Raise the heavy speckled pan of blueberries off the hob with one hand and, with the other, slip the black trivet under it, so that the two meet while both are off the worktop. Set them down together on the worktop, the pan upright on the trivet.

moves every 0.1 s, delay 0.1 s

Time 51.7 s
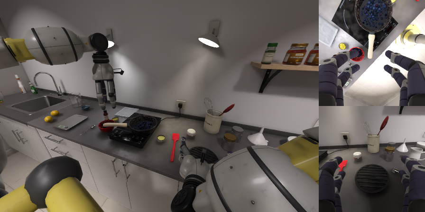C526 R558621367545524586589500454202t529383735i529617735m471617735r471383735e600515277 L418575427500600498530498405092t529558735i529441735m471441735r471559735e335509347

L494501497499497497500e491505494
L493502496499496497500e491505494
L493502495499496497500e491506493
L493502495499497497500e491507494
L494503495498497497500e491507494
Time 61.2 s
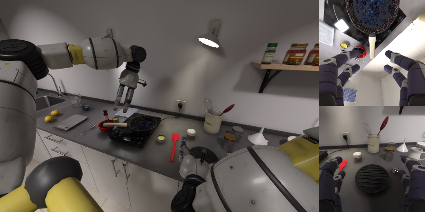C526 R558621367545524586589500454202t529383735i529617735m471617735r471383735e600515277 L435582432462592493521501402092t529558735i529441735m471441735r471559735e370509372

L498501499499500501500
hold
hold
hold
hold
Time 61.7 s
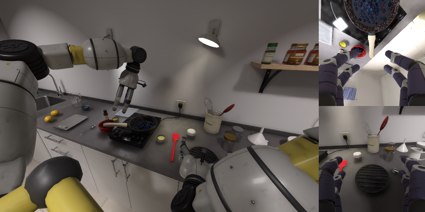C526 R558621367545524586589500454202t529383735i529617735m471617735r471383735e600515277 L434582432460591491521500402092t529558735i529441735m471441735r471559735e370509372

hold
hold
L501500500
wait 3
R502503504 L498508500500500501500t500495500i500505500m500505500r500495500
R505506509500501500500 L495517500500500502500
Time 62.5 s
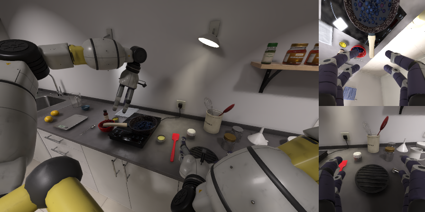C526 R558621367545524586589500454202t529383735i529617735m471617735r471383735e600515277 L434582432460591492521500402092t529558735i529441735m471441735r471559735e371509372

R508511514500503500500e509520507 L493529500499500503500t500495500i500505500m500505500r500495500e498508504
R509514517500503500500e516531509 L491537499499500504500t500495500i500505500m500505500r500495500e500509505
R510518517500503500500e512531509 L493541499499500505500t500495500i500505500m500505500r500495500e503511507
R509520515501503500500 L495541499499500505500t500495500i500505500m500505500r500495500e507511509
R505519512501503500500 L496540499498499505500t500495500i500505500m500505500r500495500e510510510
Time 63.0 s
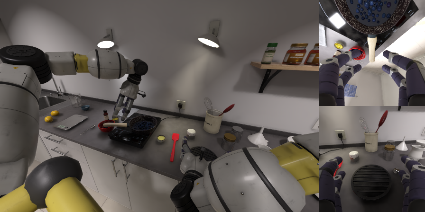C525 R562627375549524583586499449202t529383735i529617735m471617735r471383735e603525281 L431599431454588490521501402075t529550735i529449735m471449735r471551735e370513375

R504518508500503500500e504525507 L497540500498499505500t500495500i500505500m500505500r500494500
R503516505e510528505 L499536500499499504500t500495500i500506500m500505500r500494500e508518512
R502515502500501501500e511526504 L500530500500500503500t500495500i500506500m500505500r500494500e504523512
R500510502e504517503 L500522500500500502500t500495500i500506500m500505500r500494500e502517509
R500507500501501500500 L499516500500500501500t500495500i500506500m500505500r500494500
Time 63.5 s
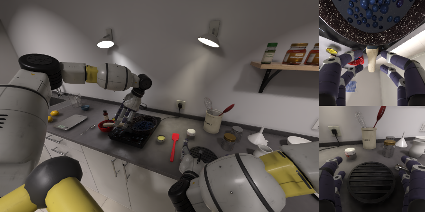C526 R564636378553525581584500445202t529383735i529617735m471617735r471383735e605538284 L429617431446583488522500403060t529542735i529457735m471456735r471543735e376521381

R501504500 L501508500t500495500i500506500m500505500r500494500
R500502500 L501502500t500495500i500506500m500505500r500494500
Lt500495500i500506500m500505500r500494500
Lt500495500i500506500m500505500r500494500
Lt500495500i500506500m500505500r500494500
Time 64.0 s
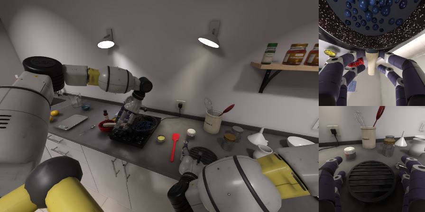C525 R564638378554524581583500445202t529383735i529617735m471617735r471383735e605540285 L429620431446583488522500403043t529534735i529465735m471464735r471534735e377523382

Lt500495500i500505500m500505500r500494500
Lt500495500i500505500m500505500r500494500
Rt500484492i500517492 Lt500495500i500505500m500505500r500494500
Rt500475486 Lt500501500i500501500m500505500r500494500
Rt500476486i500517492 Lm500505500r500494500
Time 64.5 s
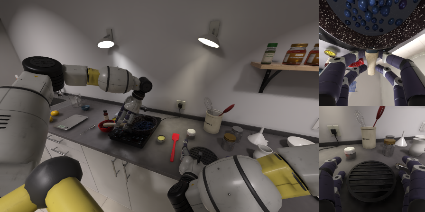C526 R564638378554524581583500445202t529375731i529624731m471617735r471383735e605540285 L429620431446583488522500403031t529528735i529471735m471471735r471525735e377523382

Rt500486491i500517491 Lm500505500r500499500
Ri500514492 Lt500496499i500506498m500504499r500495498
Rt500496498i500511493 Lt500484495i500522492m500520492r500479491
Rt500495497 Lt500474490i500537484m500535484r500463483
Lt500470486i500545478m500542479r500457478
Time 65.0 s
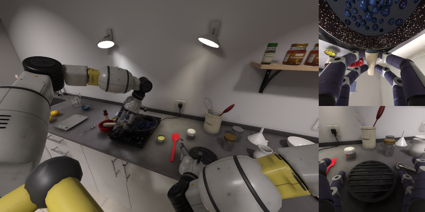C526 R564638378554524581583500445202t529354718i529646719m471617735r471383735e605540285 L429620431446583488522500403028t530527734i529473735m471476734r471521734e377523382

L500500500500500500500r500460480
Li500543479
Lt500473488
hold
hold
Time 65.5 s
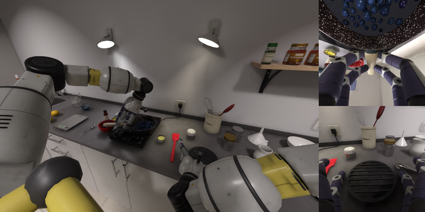C526 R564638378554524581583500445202t529351716i529648718m471617735r471383735e605540285 L429621431444582487522500403024t530524733i529474734m471477733r471519733e378523383

Rm500499499r500501499
Rm500482506r500518506
hold
Rm500482505r500518505
Rm500482504r500518504
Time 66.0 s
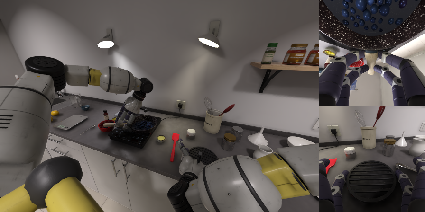C526 R564638378554524581583500445202t529351716i529648718m471602740r471397739e605540285 L429621431444582487523500403024t530524733i529474734m471477733r471519733e378523383

Rm500481504r500519504 Li500543479m500539482
hold
Rm500482503r500518503
hold
hold
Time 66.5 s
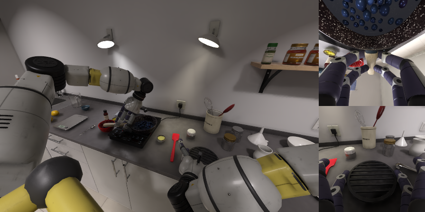C526 R564638378554524581583500445202t529351716i529648718m471599740r471400740e605540285 L429621431444582487523500403024t530524733i529474734m471478733r471519733e379523383

L501496500
L501493500
R500498499 L501488500
R500495499 L501484500
R500491500 L501481500
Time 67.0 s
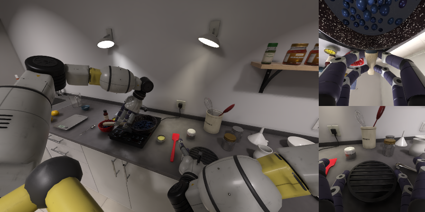C526 R564637378554524581583500445202t529351716i529648718m471599740r471400739e605540285 L429618431443581487522500403024t530525733i529474734m471478733r471519733e379523382

R500487500 L501479500501500495500
R500487500 L501483500
R500488499 L501489499501500496500i500544478m500537482r500462481
hold
hold
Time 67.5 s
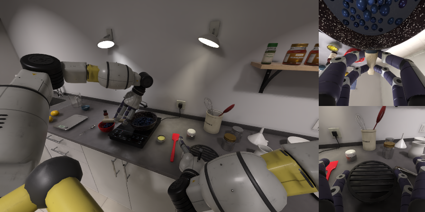C526 R564632378554524581583500445202t529351716i529648718m471599740r471400739e606537284 L429612431444582487522500403024t530525733i529474734m471478733r471519733e378521381

L500497500501500496500
hold
L501496500501500495500
R500497499500499500500 L504495500501502495500
R500496499500497500500 L508493500501505495500
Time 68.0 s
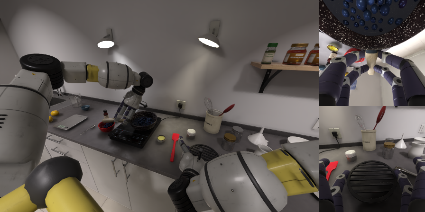C526 R564632378554524581583500445202t529351716i529648718m471599740r471400739e606536283 L430611431445582487522500402024t530525733i529475734m471478733r471519733e377521381

R501493499500495500500 L515491500502509496500e507492499
R501491498500493500500 L522489501502512496500
R500489497500490500500 L533488502502516496500
R499488497500488500500 L541489502501518496500
R496489496500486500500 L551492500501518496500
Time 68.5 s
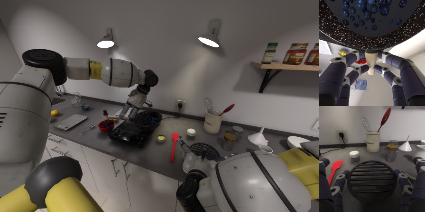C526 R564628378543524587590500456202t529350716i529648718m471599740r471400739e611531280 L440608432444583500501500400024t530525733i529475734m471478732r471519733e382516381

R497490495500485501500 L555494498501517496500e538489505
R494492495500483501500 L555496495500516496500i501544477m501536483
R492493494500483500500 L553498492500515496500
R491495494500482500500 L554500489500514495500
R491496495500482500500 L553501486500512495500e537495502
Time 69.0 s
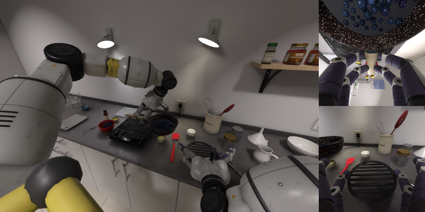C526 R559625376517524596598499482202t529350716i529648718m471599740r471400739e622521270 L468607431445582516472501404024t530525733i529475734m471478732r471519733e402511383

R493497495499482501500 L553502482500511495500i501544477m501536483e536494500
R493499495499483501500 L551501478499511495500i501544477m501536483
R495500495500484500500e532501477 L548503474499510494500i501544477m501536483
R495500497500485500500e538512476 L546504472499509495500i501544477m501536484r501463482
R499500498500486501500e542520474 L545504468498509495500
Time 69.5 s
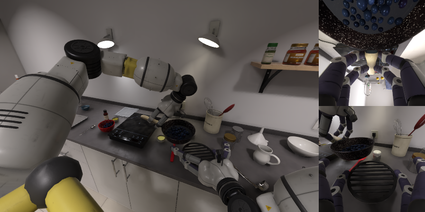C526 R554625374489524596599499512202t529350716i529648718m471599740r471400739e636518260 L495609421450582528454502411024t530525733i529475734m471478732r471519733e423508383

R501500499500488501500e536518477 L543502465498508496500
R500499499500491500500 L536502465498506496500
R500498499500493500500 L529502467497505496500
L522502473497504495500
R501500500 L518501477497503496500
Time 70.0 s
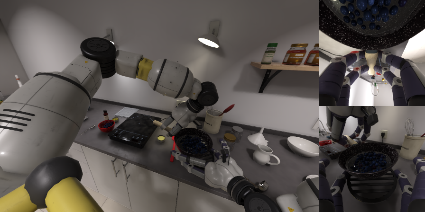C526 R553625373473524593596499528202t529350716i529648718m471599740r471400739e649524251 L514612405453581534443502418024t530525733i529475734m471478733r471519733e440507380

L513499482497502496500e510500497
L509499487e506500498
L504498493497501496500e500501500
Le496502502
hold
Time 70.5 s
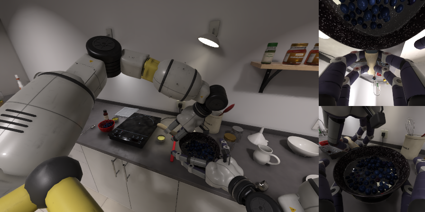C526 R553625373473524593596500528202t529350716i529648718m471599740r471400739e650525250 L519613398454581536440502420024t530525733i529475734m471478733r471519733e447506378

Lt499472487i501544477m501535484r501463482
L500497499496499496500i501544477m501535484r501463482
L501498499i501544477m501535484r501463482
L501498500496500497500i501544477m501535484r501463482
Li501544476m501535484r501463482
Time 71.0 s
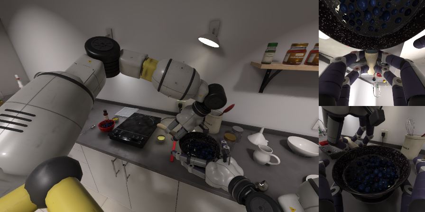C526 R553625373473524593596500528202t529350716i529648718m471599740r471400739e650525250 L519613398455583534441501419024t530525733i529475734m471478732r471519733e445506378

L500497499497500497500i501544476m501535484r501463482
Li501544476m501535484r501463482
Li501544477m501535485r501463482
Li501544477m501535485r501463482
Li501544477m501535485r501463482
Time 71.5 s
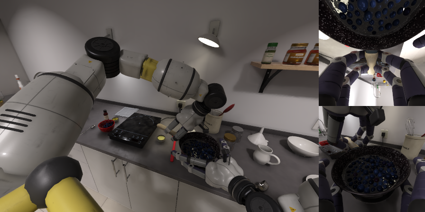C526 R553625373473524593596500528202t529350716i529648718m471599740r471400739e650525250 L519613398455583533441500419024t530525733i529475734m471478733r471519733e445507379

Li501544477m501535485r501463482
Li501544477m501535485r501463482
L501497499497500497500i501544477m501535485r501463483
R500497499 L500498500i501544477m501535485r501463483
R500495499 L499499501i501544477m501535485r501463483
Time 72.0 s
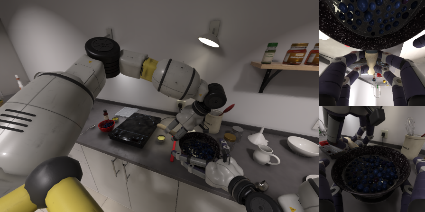C526 R553625373473524593596500528202t529350716i529648718m471599740r471400739e650525250 L519613398455583533441500419024t530525733i529475734m471478733r471519733e445507379

R500493500 L498501502i501544477m501535485r501463482
R499492500 L498501501i501544477m501535485r501463482
R500492500 L499501501i501544477m501535485r501463482
R500493499 L499500500i501544476m501535485r501463482
R500495499 L500499500i501544476m501535485r501463482
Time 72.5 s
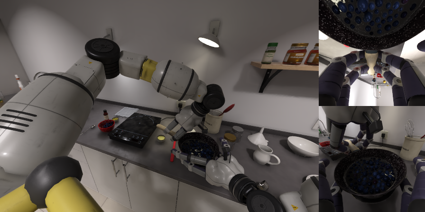C526 R553622373473524593596500528202t529350716i529648718m471599740r471400739e650523249 L518615399455583533441500419024t530525733i529475734m471478733r471519733e444508379

L500499499t499472487i501544476m502535484r501464482
R500500500 L500501499i501544476m502535484r501464482
R500503500 L500504499i501544476m502535484r501464482
R500507500 L500508499i501544476m502535484r502464482
R500512500 L501512500i501544477m502535485r501464483
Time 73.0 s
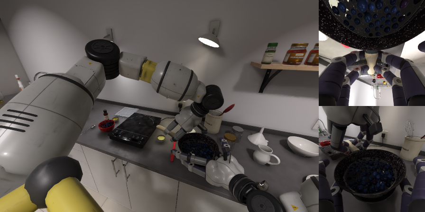C526 R553623373473524593596499528202t529350716i529648718m471599740r471400739e650523249 L518616399455584532441499419024t529525733i529475734m471478733r471519733e444509380

R500515499 L501514500i501544477m502535485r501464483e507504501
R500517499 L500516499i501544476m502535484r501464482e507504501
R500516499 L500515499i501544476m502535484r501464482e506507502
R500515499 L500514499i501544477m502535485r501464483e502510504
R500515499m501492501r501512502 L499513499i501545476m502535484r501464482e500509504
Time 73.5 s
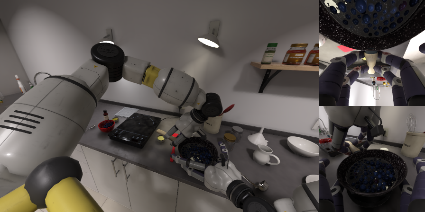C526 R553631373473524593596499528202t529350716i529648718m471587742r471408741e651530252 L519625399454583532442499419022t530523733i529476733m471478733r471518733e447511381

R501515500m500494501r500510501 L499511499i501543477m502535484r501464482e499508504
R500513500r500512501 L499508499i501543477m502535484r501464482e499506503
R501511499499500500500m500492501e506513499 L499505499i501543477m502536484r501464482e498505503
R501512500r500511502e507514499 L499504500i501542478m502536484r501464482e498504502
Rt500501501e503510500 Lt500476489i501541478m501536484r501464482e498503502
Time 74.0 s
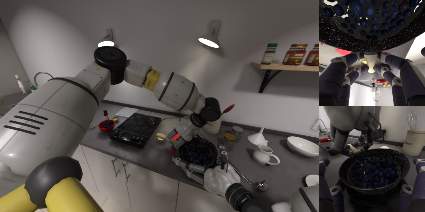C525 R553634374472522593596500529202t529351716i529648718m471583743r471413741e653536253 L518631399454583532442499419017t529521732i529478732m471478733r471518733e449514382

Li501540479m501536484r501464482
Li501540479m501536484r501464482
Li501540479m501536484r501464482
Li501540479m501536484r501463482
Li501540479m501536484r501463482
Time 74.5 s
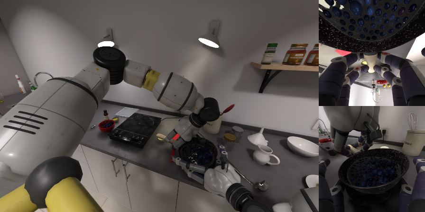C525 R553634374472522593596500529202t529351717i529648718m471582743r471412742e654538252 L518631399455584532442500419016t529521731i529478732m471478733r471518733e448515383

Li501540479m501536484r501463482
Li501540479m501536484r501463482
Li501540479m501536484r501463482
Li501540479m501536484r501463482
Li501540479m501537483r501463481
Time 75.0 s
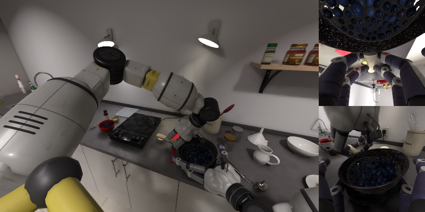C525 R553634374472522593596500529202t529351717i529648718m471582743r471412742e654538252 L518631399455584532442500419016t529521731i529478732m471478733r471518733e448515383

Lt500477490i501540479m501537483r501463481
Li501540479m501537483r501463481
Li501540479m501537483r501463481
Li501540479m501537483r501463481
Li501540479m501537483r501463481
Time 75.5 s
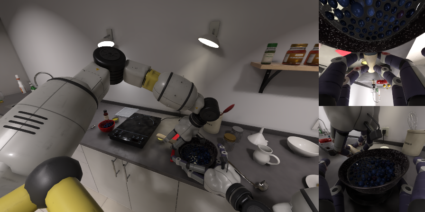C525 R553634374472522593596500529202t529351717i529648718m471582743r471412742e654538252 L518631399455584532442500419016t529520732i529478732m471478733r471518733e448515383

Li501540479m501537483r501463481
Li501540479m501537483r501463481
Li501540479m501537483r501463481
Li501540479m501537483r501463481
Li501540479m501537483r501463481
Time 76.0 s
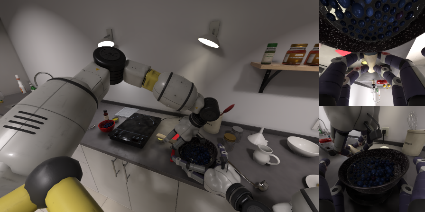C525 R553634374472522593596500529202t529351717i529648718m471582743r471412742e654538252 L518631399455584532442500419016t529520732i529478732m471478733r471518733e448515383

Li501540479m501537483r501463481
Li501540479m501537483r501463481
Li501540479m501537483r501463481
Lt499478490i501540479m501537483r501463481
Li501540479m501537483r501463481
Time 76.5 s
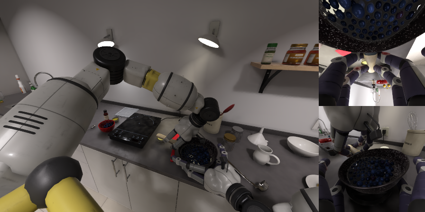C525 R553634374472522593596500529202t529351717i529648718m471582743r471412742e654538252 L518631399455584532442500419016t529521732i529478732m471478733r471518733e448515383

Li501540479m501537483r501463481
Li501540479m501537483r501463480
Li501540479m501537483r501463480
Li501540480m501537483r501463481
Lt500478490i501540480m501537483r501463481
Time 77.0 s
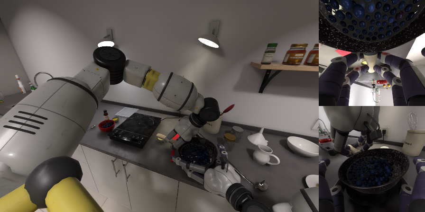C525 R553634374472522593596500529202t529351717i529648718m471582743r471412742e654538252 L518631399455584532442500419016t529521732i529478732m471478733r471518733e448515382

Li501540479m501537483r501463480
Li501540479m501537483r501463480
Li501540479m501537483r501463480
Li501540479m501537483r501463480
Li501540480m501537483r501462480
